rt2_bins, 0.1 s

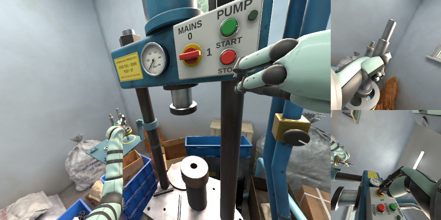R 374 94 1272, 68 69 -23, -52 68 52, 0, tips 11 35 104, 18 42 105, 4 42 105. L 502 755 1022, 94 24 -25, 22 -97 -12, 0, tips 52 -70 66, 16 -33 55, 7 -31 57. Base. Head 43 10. Camera 198 69 1309, 66 67 -34, 66 -73 -16

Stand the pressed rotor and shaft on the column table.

0 128 128 128 128 128 128 255 128 128 128 128 128 128 128 128 128 129 130 121 127 130 135 254 128 128 128 128 128 128 128 128 128 128 128 128 128 128
